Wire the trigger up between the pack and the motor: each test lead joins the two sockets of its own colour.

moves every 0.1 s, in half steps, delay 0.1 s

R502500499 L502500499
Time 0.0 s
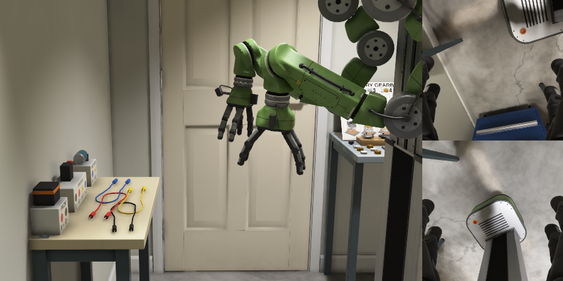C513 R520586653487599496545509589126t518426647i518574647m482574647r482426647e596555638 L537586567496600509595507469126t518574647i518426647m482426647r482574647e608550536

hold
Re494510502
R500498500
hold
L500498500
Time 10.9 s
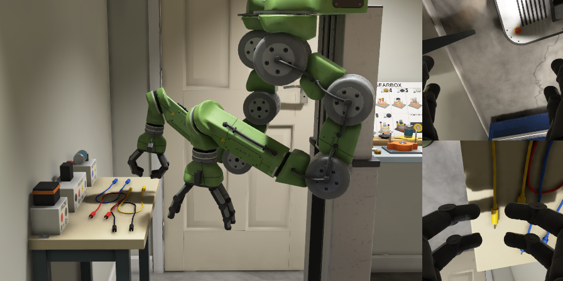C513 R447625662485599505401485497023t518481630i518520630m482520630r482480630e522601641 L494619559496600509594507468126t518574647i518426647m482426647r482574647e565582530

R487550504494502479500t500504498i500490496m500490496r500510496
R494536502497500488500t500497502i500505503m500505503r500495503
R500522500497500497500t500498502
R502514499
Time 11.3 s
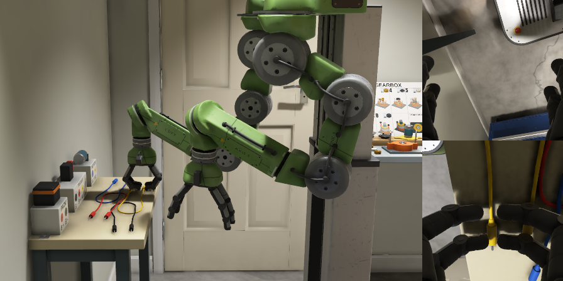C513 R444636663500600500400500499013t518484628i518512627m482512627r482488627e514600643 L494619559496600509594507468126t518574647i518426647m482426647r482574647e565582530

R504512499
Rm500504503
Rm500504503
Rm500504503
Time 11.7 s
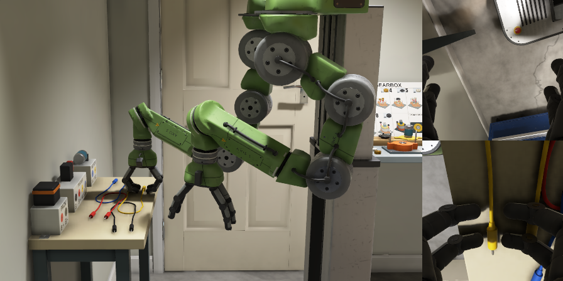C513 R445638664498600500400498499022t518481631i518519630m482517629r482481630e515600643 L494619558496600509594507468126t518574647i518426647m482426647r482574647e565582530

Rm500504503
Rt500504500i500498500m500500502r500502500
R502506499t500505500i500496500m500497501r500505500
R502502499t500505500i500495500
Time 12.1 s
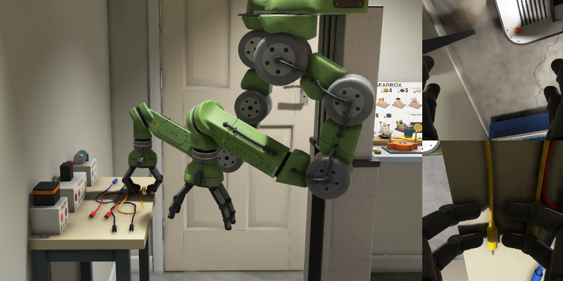C513 R444638664498600500400498499021t518482631i518519630m482517630r482481630e515600643 L494619558496600509594507468126t518574647i518426647m482426647r482574647e565582530

Rt500504500i500495500m500496500r500505500
Rt500503500i500495500m500496501r500505500
Rt500503500i500495500m500496501r500505500
Rt500503500i500495500m500501501r500499500
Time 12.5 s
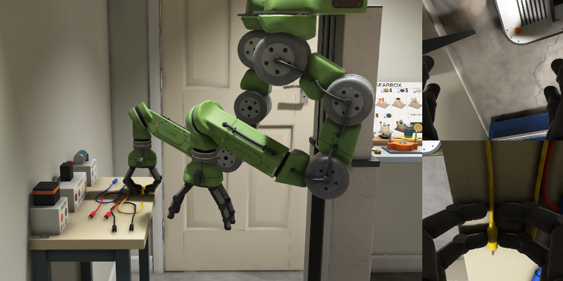C513 R444638664499600500400499499009t518488631i518513630m482512630r482487630e515600643 L494619559496600509594507468126t518574647i518426647m482426647r482574647e565582530

Rt500504500i500495500r500499500
Rt500504500i500495500
Rt500504500i500495500
Rt500504500i500495500
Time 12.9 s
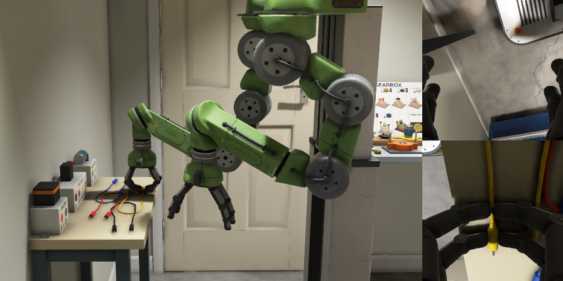C513 R444638663500600499400500499000t518492631i518507631m482513631r482487630e514600644 L494619559496600509594507468126t518574647i518426647m482426647r482574647e565582530

Rt500505499i500494499
Rt500506495i500491494m500492496r500507496
Rt500515487i500478482m500478486r500521486
Rt500522480i500469470m500469475r500530476
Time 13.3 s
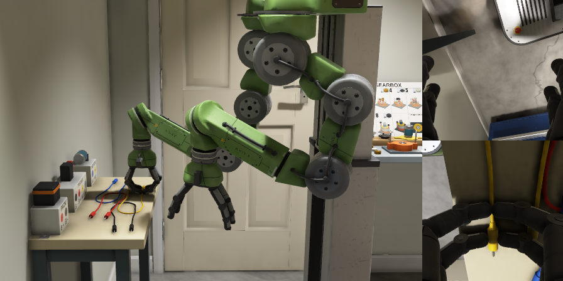C513 R445638663500600499400500499000t518492633i518507632m482512630r482488630e514600644 L494619559496600509594507468126t518574647i518426647m482426647r482574647e565582530

Rt500524478i500467466m500469472r500532472
Ri500467467m500469473r500532473
R500496500
R500490500
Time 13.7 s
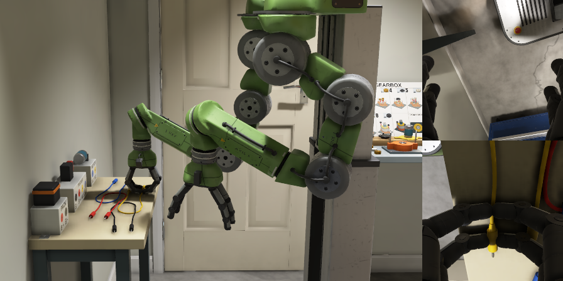C513 R445638663500600499400500499000t518494631i518507631m482510629r482489629e514600644 L494619559496600509594507468126t518574647i518426647m482426647r482574647e565582530

R501480502501498502500
R497470509503488510500i500466467
R491460517508476519500
R488454522514466527500
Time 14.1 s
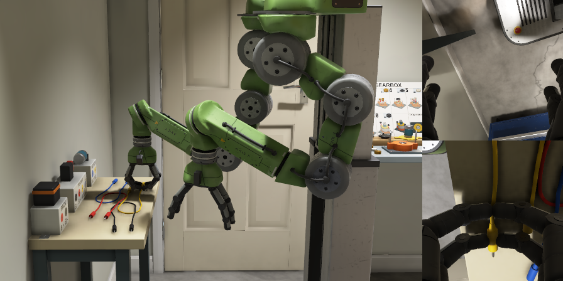C513 R444634664497600500400497495000t518494631i518507631m482510629r482489629e514600644 L494619559496600509594507468126t518574647i518426647m482426647r482574647e565582530

R485450519518460532500
R481448512520458532500
R476450503523456529500
R472454490524454524500
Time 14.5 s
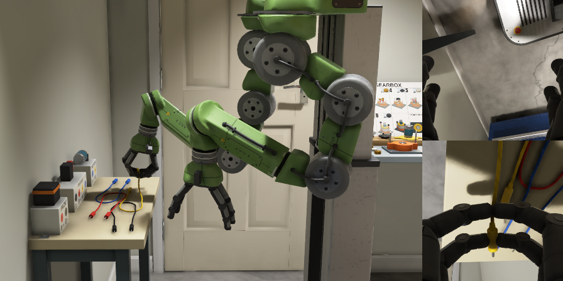C513 R440624669474596508408478466000t518494631i518507631m482510629r482489629e519601643 L494619559496600509594507468126t518574647i518426647m482426647r482574647e565582530

R468460476523454520500
R466472464519456513500
R468484455516456506500
R469496451514456498500
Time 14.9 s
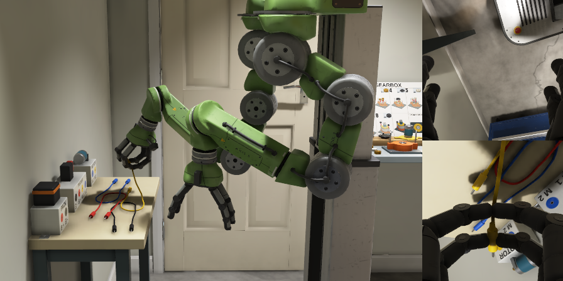C513 R432616664457590511429475434000t518494631i518507631m482510629r482489629e521601641 L494619559496600509594507468126t518574647i518426647m482426647r482574647e565582530

R469506451512456492500
R471514452509456483500
R472520454510454476500
R470528457508454471500
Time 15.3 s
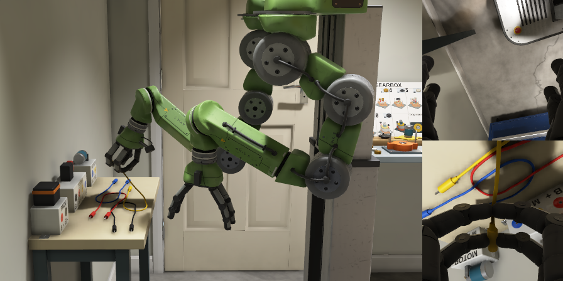C513 R425617654460592506453486413000t518494631i518507631m482510629r482489629e515600640 L494619559496600509594507468126t518574647i518426647m482426647r482574647e565582530

R472532460506454465500
R474536470504456463500
R477536480502460464500
R484530488502468470500
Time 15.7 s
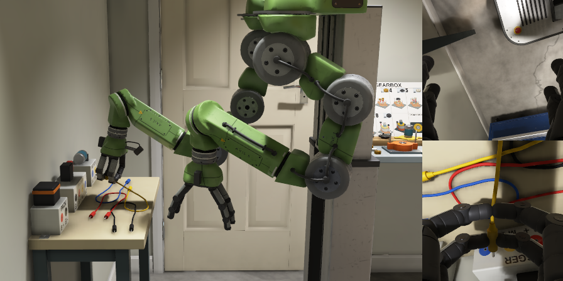C513 R420624645483599501484498401000t518494631i518507631m482510629r482489629e500594640 L494619559496600509594507468126t518574647i518426647m482426647r482574647e565582530

R490522495500478479500
R498512499499488490500
hold
R502498501500500500500
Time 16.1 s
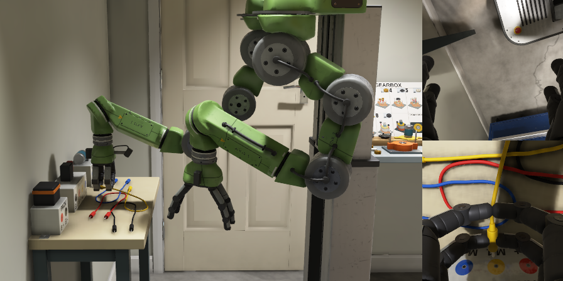C513 R417630644500600500501500400000t518494631i518507631m482510629r482489629e491589640 L494619559496600509594507468126t518574647i518426647m482426647r482574647e565582530

R502498499
hold
Rt500523479
hold
R498500499
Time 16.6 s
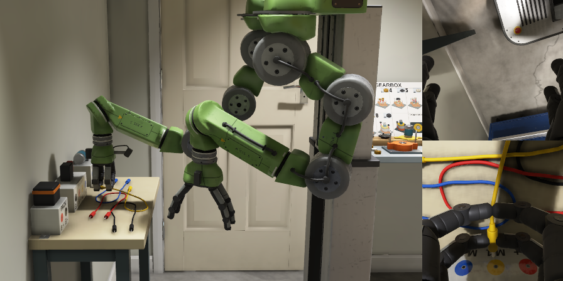C513 R417630643500600500501500400000t518494631i518507631m482510629r482489629e491589640 L494619559496600509594507468126t518574647i518426647m482426647r482574647e565582530

R492502494
R486502494
R480500497
R479498500
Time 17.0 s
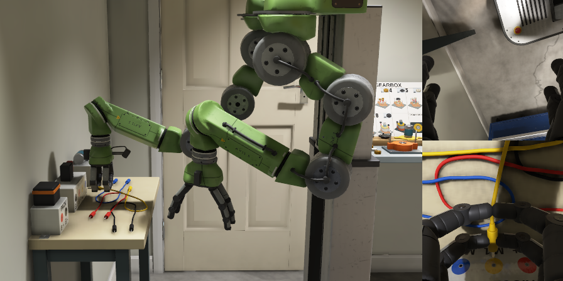C513 R416630643500600500501500400000t518494631i518507631m482510629r482489629e489588639 L494619559496600509594507468126t518574647i518426647m482426647r482574647e565582530

R483498499
R485498498
R485498498
R487496500
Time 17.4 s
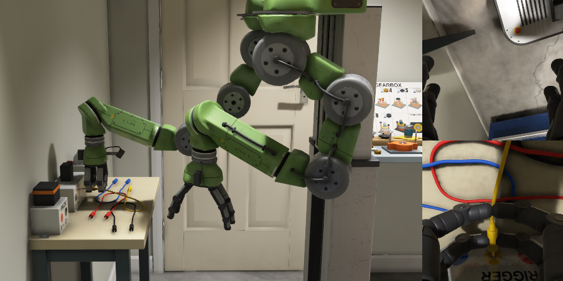C513 R411630643501600500501500400000t518494631i518507631m482510629r482489629e485586639 L494619559496600509594507468126t518574647i518426647m482426647r482574647e565582530

hold
hold
R496498499
R487498500
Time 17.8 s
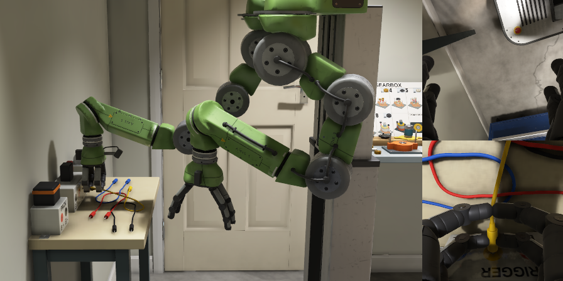C513 R410630643501600500501500400000t518494631i518507631m482510629r482489629e484585640 L494619559496600509594507468126t518574647i518426647m482426647r482574647e565582530

R477496499
R471496500
R473498500
hold
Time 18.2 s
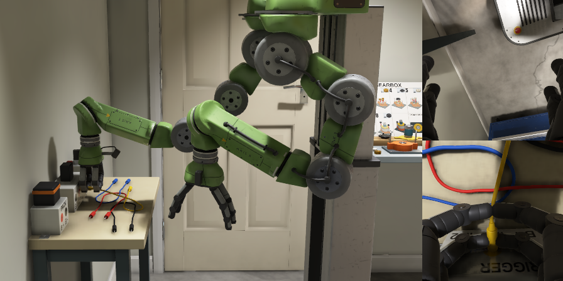C513 R408630642501600500501500400000t519494631i518507631m482510629r482489629e482584640 L494619559496600509594507468126t518574647i518426647m482426647r482574647e565582530

hold
R486498502
R498498501
R502498501
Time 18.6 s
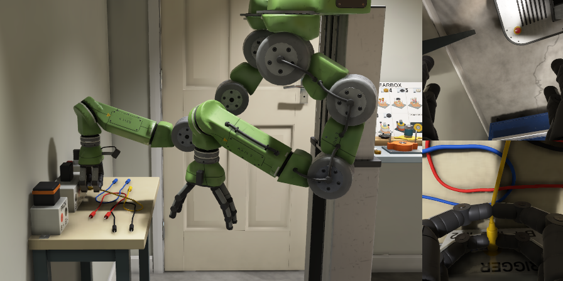C513 R408630642500600499501499400000t519494631i518507631m482510629r482489629e482584640 L495619559495600509594507468126t518574647i518426647m482426647r482574647e565582530

R504498499
R502498499
R498498499
R496498499
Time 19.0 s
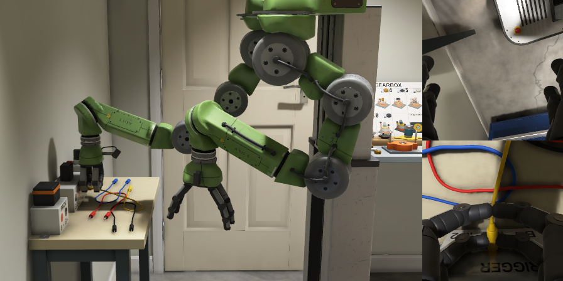C513 R408630642500600500501500400000t519494631i518507631m482510629r482489629e483585639 L493619559496600509595507468126t518574647i518426647m482426647r482574647e565582530

hold
hold
hold
R500500500t500521481i500469471m500472476r500529476
Rt500509491i500483486m500484489r500517489
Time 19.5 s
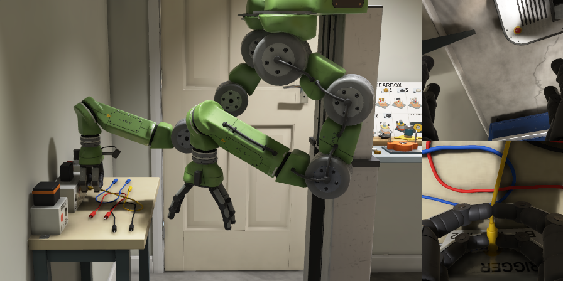C513 R408630643500600500501500400000t519494631i518507631m482510629r482489629e483584640 L494619559496600509594507468126t518574647i518426647m482426647r482574647e565582530

Rt500494498i500504497m500502499r500499499
Rt500488499i500512499m500509501r500493501
R500498500t500488501i500514501m500510502r500491502
R502496499t500493501i500510502m500509502r500492502
R504482501i500504501m500503501r500497501
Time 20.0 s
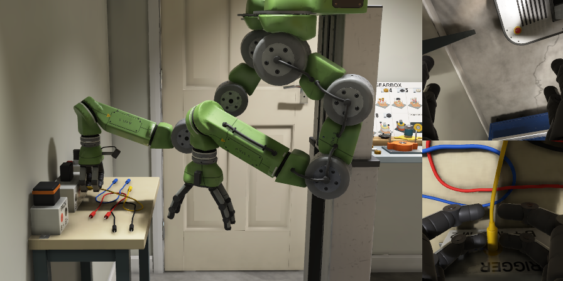C513 R408630643500600500501500400012t519485630i518513629m482515629r482485630e483584640 L494619559496600509594507468126t518574647i518426647m482426647r482574647e565582530

R511470501501502502500
R516468506501510512500m500499500
R522472510501520525500
R525476520500530535500
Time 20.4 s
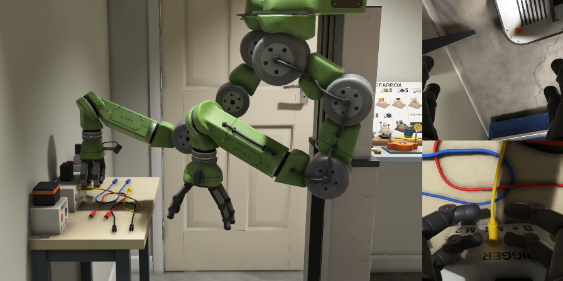C513 R409626643498600500500500400023t519481630i518519631m482520631r482480631e485585640 L494619558496600509594507468126t518574647i518426647m482426647r482574647e565582530

R527480527499536540500
R526484532496540537500
R525486534492542536500
R522490537490542530500
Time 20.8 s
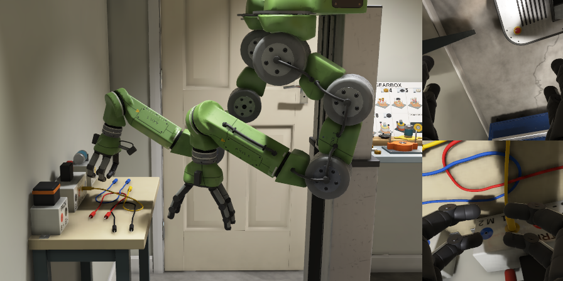C513 R414621648470595504473496404023t519481630i518519631m482519631r482481631e501595640 L494619559496600509594507468126t518574647i518426647m482426647r482574647e565582530

R522492537488540524500
R520492538486540517500
R520494538485540513500
R518496539486540508500
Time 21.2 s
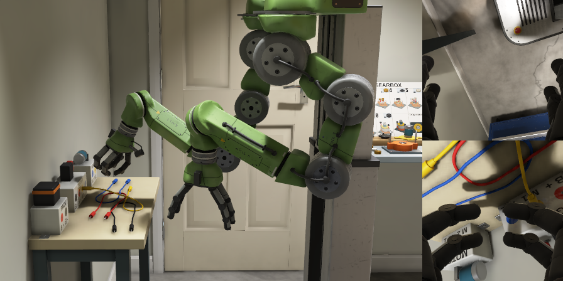C513 R418619657455589507448480417022t519481630i518519631m482519631r482481631e513600641 L494619559496600509594507468126t518574647i518426647m482426647r482574647e565582530

R516496539486540502500
R514496540485540500500
R514496540485540500500
R516498539485540500500
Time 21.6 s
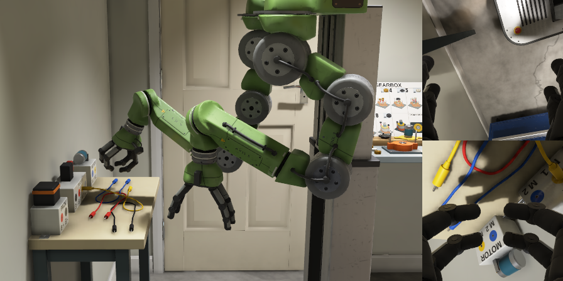C513 R420618664454588511429471436022t519481630i518519631m482519631r482481631e515600642 L494619559496600509594507468126t518574647i518426647m482426647r482574647e565582530

R514500540485540500500
R514502540488540501500
R514502540488540503500
R511504538487538506500
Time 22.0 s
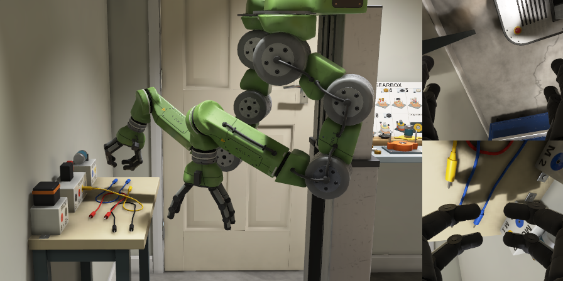C513 R423618674458589515413464467022t519481630i518519631m482519631r482481631e514600644 L494619559496600509594507468126t518574647i518426647m482426647r482574647e565582530

R508506533488534510500
R506506527490526509500
R506506519494518508500
R505504509497510505500
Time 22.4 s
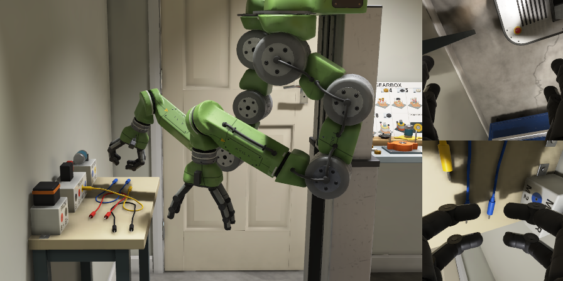C513 R425619681457589518410458491022t519481630i518519631m482519631r482481631e515600645 L494619559496600509594507468126t518574647i518426647m482426647r482574647e565582530

R502500501
hold
hold
hold
hold
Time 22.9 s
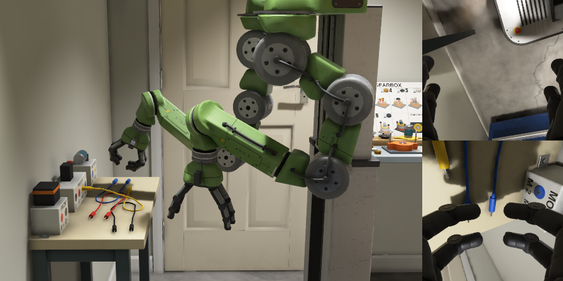C513 R425620683456588518411455497022t519481630i518519631m482519631r482481631e516601645 L494619559496600509594507468126t518574647i518426647m482426647r482574647e565582530

hold
hold
R502498499
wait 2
R488514501495500489500
R472530504487498477500
R462542507483498470500
R462546507482498466500
